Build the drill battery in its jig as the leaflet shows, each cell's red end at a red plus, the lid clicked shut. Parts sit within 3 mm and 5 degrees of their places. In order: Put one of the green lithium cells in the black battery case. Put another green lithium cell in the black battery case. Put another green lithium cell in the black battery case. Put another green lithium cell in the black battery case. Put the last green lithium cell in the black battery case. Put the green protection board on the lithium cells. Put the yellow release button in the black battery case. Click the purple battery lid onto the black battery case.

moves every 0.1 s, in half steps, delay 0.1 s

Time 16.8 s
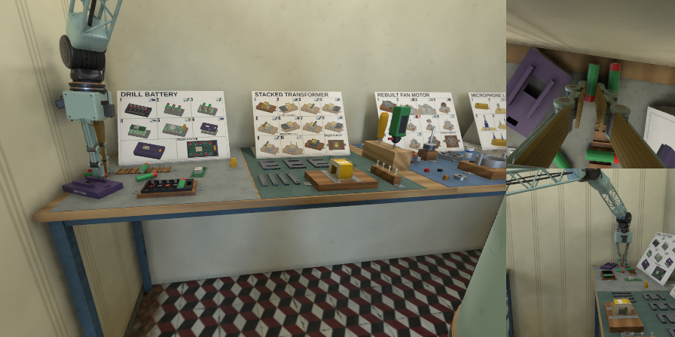C519 R376565431494600499484500599017e461415376

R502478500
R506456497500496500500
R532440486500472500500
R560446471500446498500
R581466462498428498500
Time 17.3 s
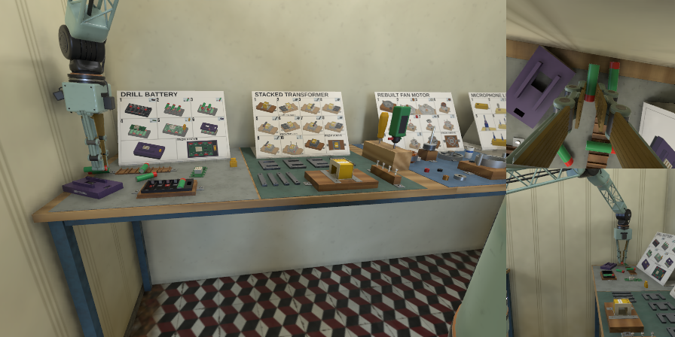C519 R382556428493600499466498594017e465401374

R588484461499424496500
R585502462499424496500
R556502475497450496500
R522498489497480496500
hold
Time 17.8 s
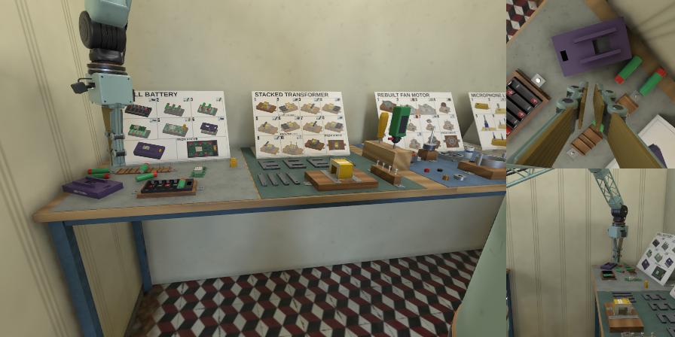C519 R398553421494600497425497566012e472388373

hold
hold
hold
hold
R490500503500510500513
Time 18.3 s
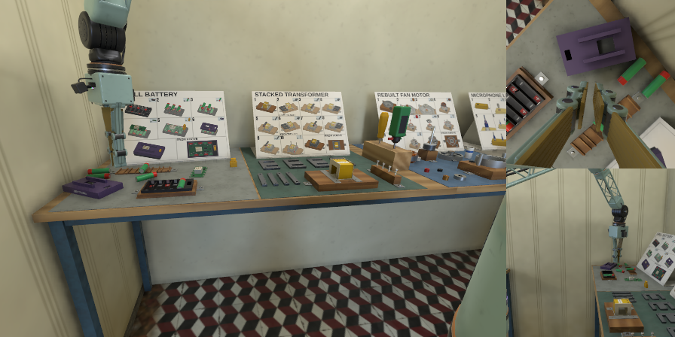C519 R398554421496600496425500566012e471389373

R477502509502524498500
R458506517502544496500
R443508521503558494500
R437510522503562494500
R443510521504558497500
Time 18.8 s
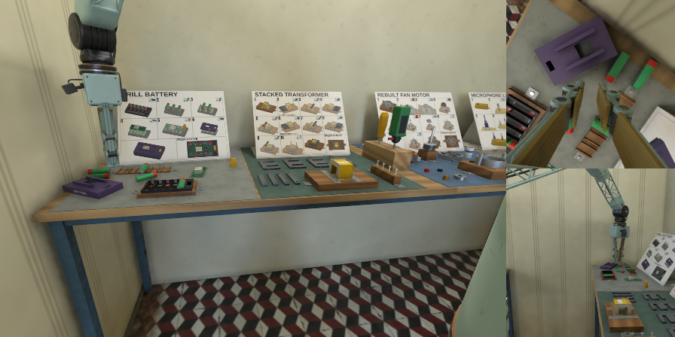C519 R389555424499600498451501587025e465399372

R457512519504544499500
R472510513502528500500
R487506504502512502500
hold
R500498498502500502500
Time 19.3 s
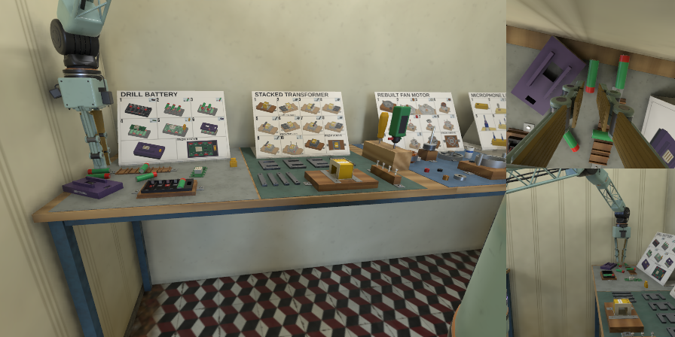C519 R381557427501600499478501598025e462407373

hold
hold
R500512502
R498526502
R498540500
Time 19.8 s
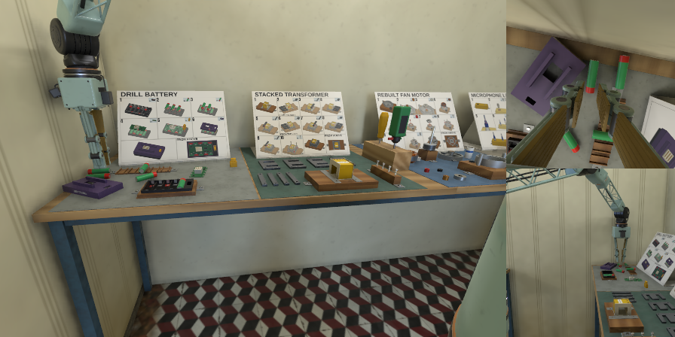C519 R381558427500600500478500598025e461408373

R500540500
R500532500
R500520500
hold
hold
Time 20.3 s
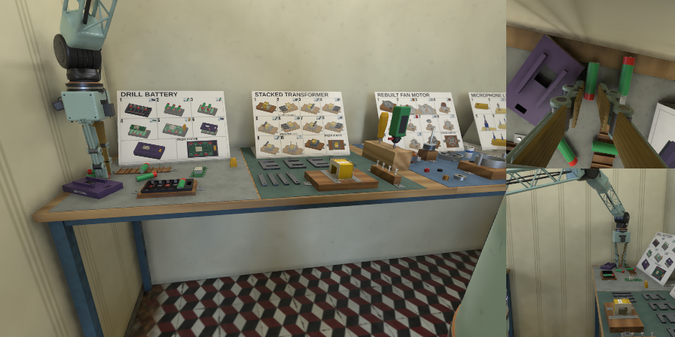C519 R380566427500600500478500598025e460413374

hold
R500500500500500500475
hold
hold
hold
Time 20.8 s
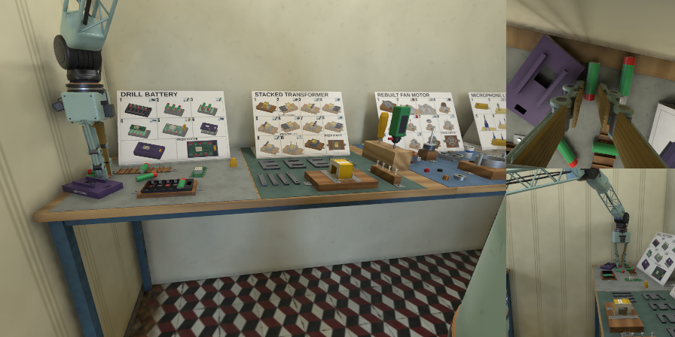C519 R380566427500600500478500598018e460413374

hold
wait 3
R500480500
R504460499500496500500
R528442489500474500500
R553442478500450500500
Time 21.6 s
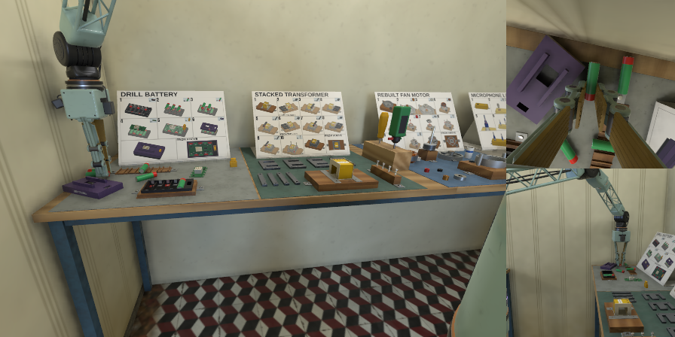C519 R381561427500600500475500597017e462406372

R574460471500432500500
R583480468498424498500
R587500466499420496500
R587502466499418494500
R587500466499418494500
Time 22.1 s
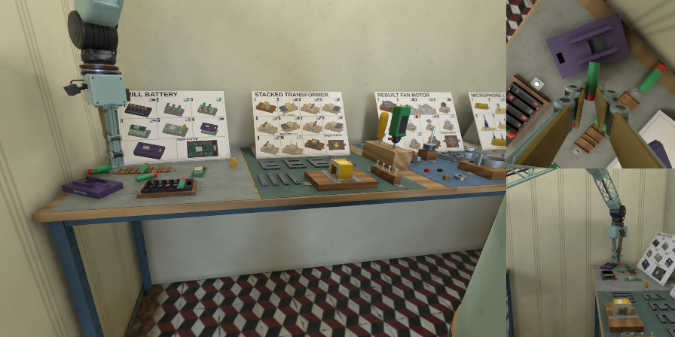C519 R401554419498600501422498563017e471385370

R585500466499420496500
R585502464497420496500
R583506466497422496500
R568516474499436496500
R542528483499462496500
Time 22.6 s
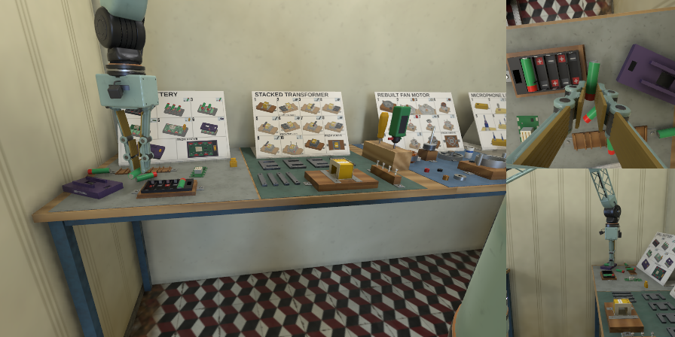C519 R422555411498600501400498496017e479374369

R517528494499484496500
R504516499
hold
hold
hold
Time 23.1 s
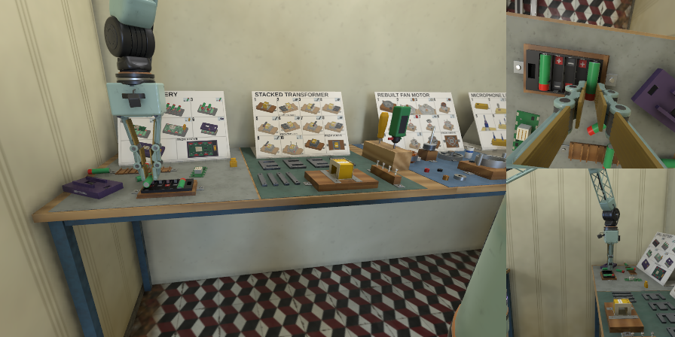C519 R426559409500600500401500485017e478376370

R500502500
R498504500
R498508500
R500508498
R500508500
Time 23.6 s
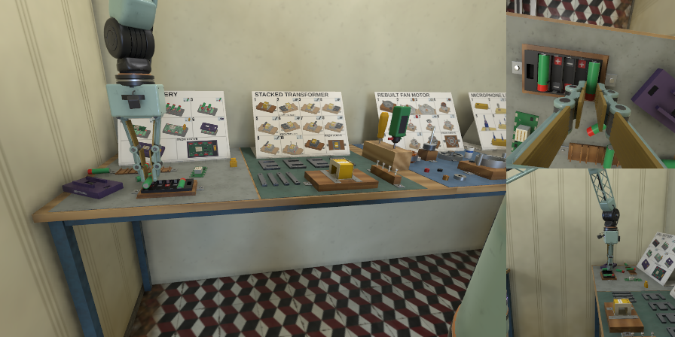C519 R426561409500600500401500485017e477377370

R500508500
R500508500
R500506500
R500502500500500500510
R500502500500500500508
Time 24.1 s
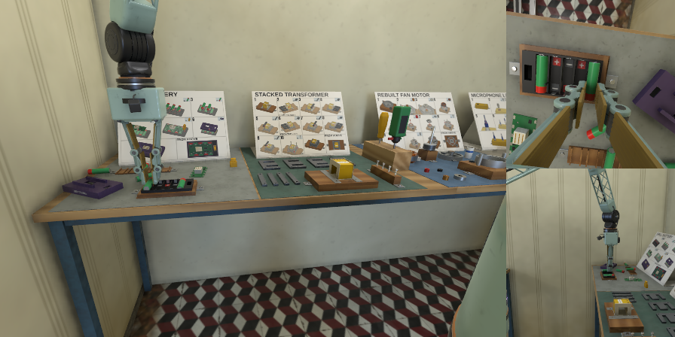C519 R426562409500600500401500485017e477379371

R500500500
hold
hold
hold
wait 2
R500478500
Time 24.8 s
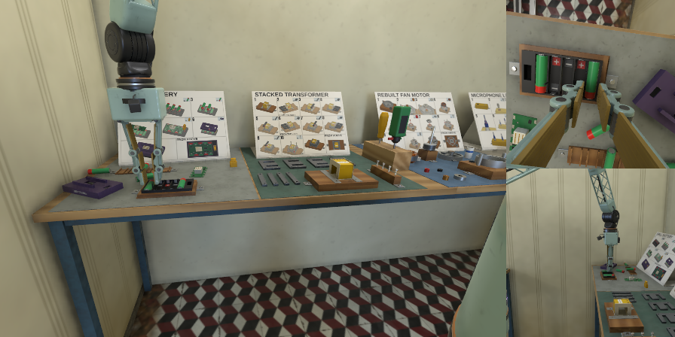C519 R426562409500600500401500485025e477379371

R493458505500506500500
R463448522498530502500
R430460542494554499505
R406480555492572499500
R398492560494580501500
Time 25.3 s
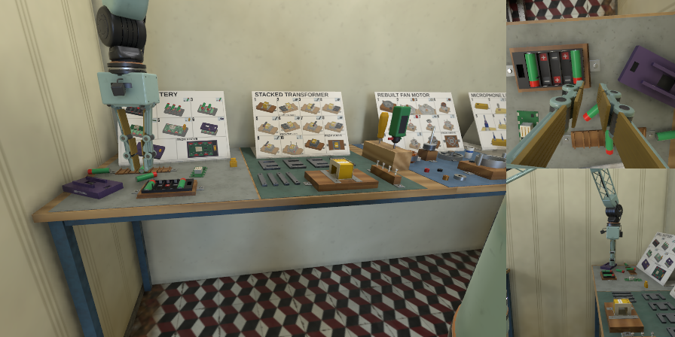C519 R414552416500600497402501517027e476379371

R394502561496582503500
R396504562495582505500
R396504562497584508500
R396504562499582508500
R398508558501578508500
